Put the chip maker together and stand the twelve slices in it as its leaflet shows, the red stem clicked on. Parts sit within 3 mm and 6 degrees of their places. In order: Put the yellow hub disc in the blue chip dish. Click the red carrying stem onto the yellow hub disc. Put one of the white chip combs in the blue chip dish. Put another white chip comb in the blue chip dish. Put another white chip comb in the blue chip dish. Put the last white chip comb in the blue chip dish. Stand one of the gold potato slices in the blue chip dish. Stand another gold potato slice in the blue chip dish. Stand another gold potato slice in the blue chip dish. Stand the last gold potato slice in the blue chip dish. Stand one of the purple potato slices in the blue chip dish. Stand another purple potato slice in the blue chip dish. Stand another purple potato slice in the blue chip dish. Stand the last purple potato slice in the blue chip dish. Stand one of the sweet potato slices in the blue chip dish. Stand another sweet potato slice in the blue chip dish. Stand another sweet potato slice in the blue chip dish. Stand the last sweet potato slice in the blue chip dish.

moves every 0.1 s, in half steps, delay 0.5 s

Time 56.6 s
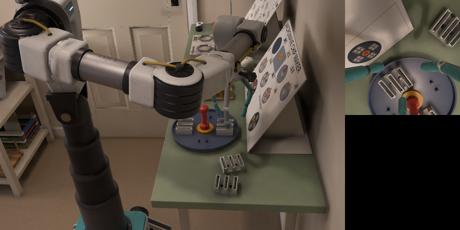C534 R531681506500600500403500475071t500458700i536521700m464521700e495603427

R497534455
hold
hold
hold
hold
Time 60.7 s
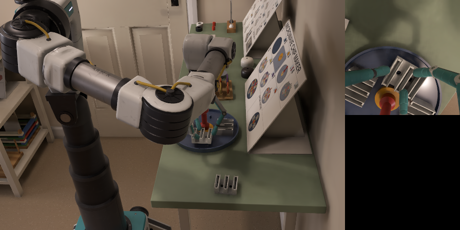C534 R509690503500600500401500517041t500469699i521515699m480514698e489611417

R499504502t500504499i500497500m500498499
R497510503i501498500m499498500
R497514503t500503499i502498500m498499500
R497518503
R499520502m498499500
R499516502498500499500t500505500i499497500m500497500
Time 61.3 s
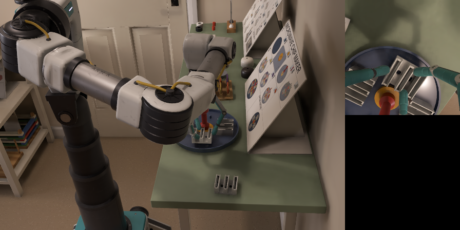C534 R509690503500600500401500515044t500469700i522515699m478515699e489610417

Rt500506499i497497499m503497499
hold
Rt500505499i499497500m501498500
Rt500504499i501498500m499498500
Rt500503499i502498500
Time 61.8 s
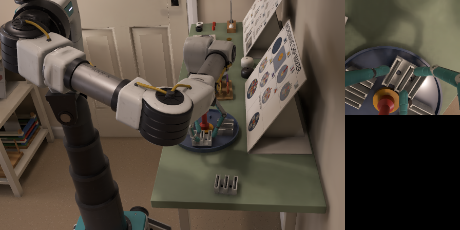C534 R509693503500600500401500514045t500469699i523515699m477515699e488612417

Rt500502500i501498500m499499500
Rt500501500i500499500m500499500
R499500502t500500501i500501500m500501500
Rt500499500i501501500m499501500
Rt500498500i502501500m498501500
Rt500498499i503501500m497501500
Rt500495499i508503500m492504500
Rt500494500i512505501m488505501
Ri511505501m488505501
Ri504501500m495501500
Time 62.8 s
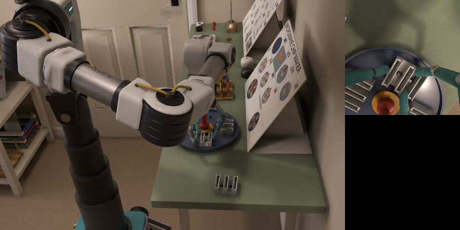C534 R509694503500600500401500514046t500467700i523516699m477516699e489612418

R497494503i500499500m500499500
R497478503m502499500
R498460499t500497500i502501500m499501500
R499454470500502500500
R500462439
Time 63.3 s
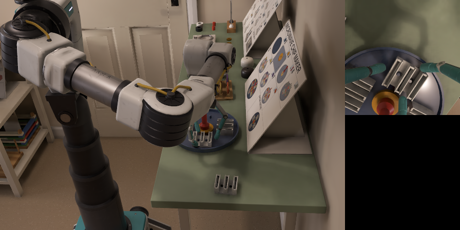C534 R509694503500600500401500514069t500461700i535521700m464521700e488612417

R499476406500504500500
R500488384500504500500
R503494374500504500500
R509496367500504500500e415476403
R519496371500504500500e419478417
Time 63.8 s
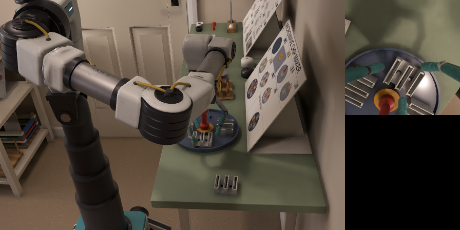C534 R509689501500600500401500515071t500458700i536521699m464521699e488610416

R532498374500504500500e424474426
R549500384500506500500e441486449
R562504395e456490465
R556512419499504502500e473500479
R544520443500504500500e485502490
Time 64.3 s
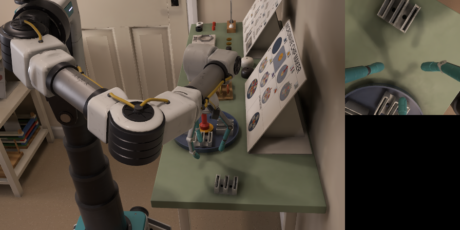C534 R511687478501600500401500517072t500458700i537521699m464521699e476607399

R526518470
hold
R503502497498500499500
R500500500
hold
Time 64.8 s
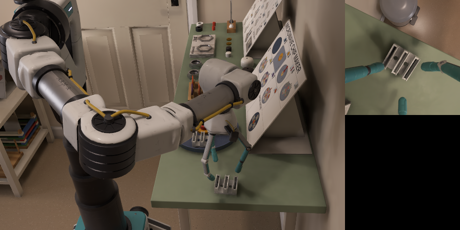C534 R521689456500600501402500520072t500458700i537521699m464521699e465603389

hold
R499518502
R497536503
R497546503
R497540503
R497524503
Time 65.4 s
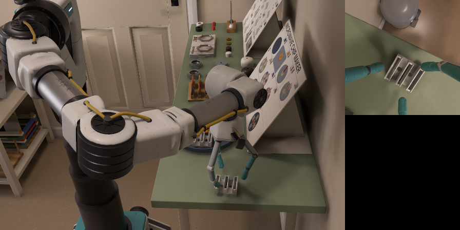C534 R523691453500600500402500521072t500458700i537521699m464521699e464604388

hold
hold
R499500502t500503500i498499500m502499500
Rt500509500i493496500m507496500
Rt500512500i490494500m510494500
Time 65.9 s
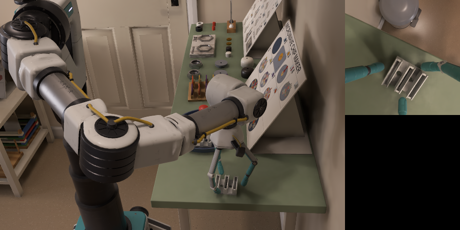C534 R523698453500600500402500521072t500458700i537521699m464521699e465606389

Rt500502500i498499500m502499500
Rt500506499i492495499m508495499
Rt500503500i496498500m503498500
Rt500504499i496498499m504498499
Rt500508498i493495498m507496498
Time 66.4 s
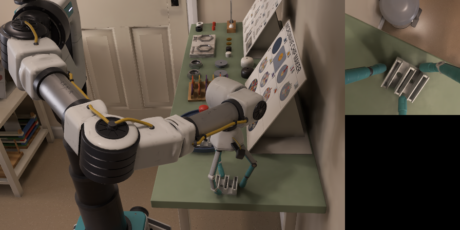C534 R523699453500600500402500521061t500464700i532519699m468518699e465607389

R497494503i493494498m508495498
R497474510t500509498i492493498m508493498
R496450523t500510498
R493428552i495494499m505493499
R490414579500498500500t500509499m504493499
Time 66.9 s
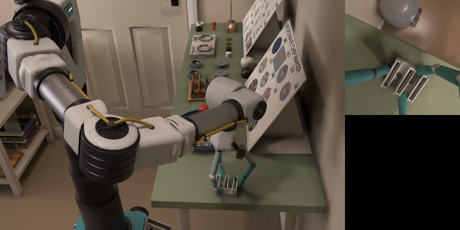C534 R523699453500600500402500521048t500469699i526516699m474516699e465607389

R488406600
R485404609t500508499i497494499m503493499
R486406615499498502500t500507498i499495499m501494499
R485412619t500505499i502497500m499496500e570466566
R488420624500498500500t500504499i503498500m498498500e572468575
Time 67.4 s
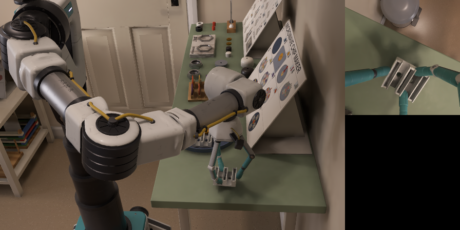C534 R523692458500600500402500521044t500470699i523515699m477515699e466605390

R491428630500498500500t500505499i501497500m499497500
R493440637500498500500t500508498i499495499m502495499
R492452641500498500500t500510498i497493499m504493499
R492466644500498500500m504493498
R488480646t500508498
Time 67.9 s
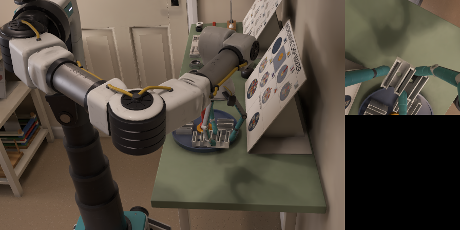C534 R520674479500600500402500520045t500469699i524515699m476514699e478600399

R485496646i499494499m502494499
R481512642501498498500t500507499i500495500m500495500
R480544628t500508498i499495499m501494499
R481576608t500509498i498494498m503493498
R485604579i498494499m502493499
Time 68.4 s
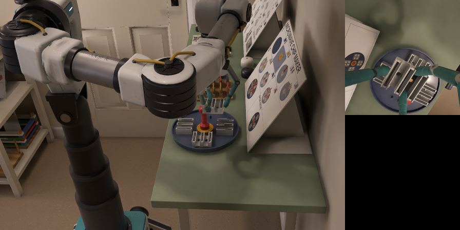C534 R519664506500600500402500518044t500469699i524514699m477514699e492596419

R491618553501498498500i493496498m507496498
R492612530t500510498
R494592516m507495498
R496558507i494494498m506493498
Ri495493498
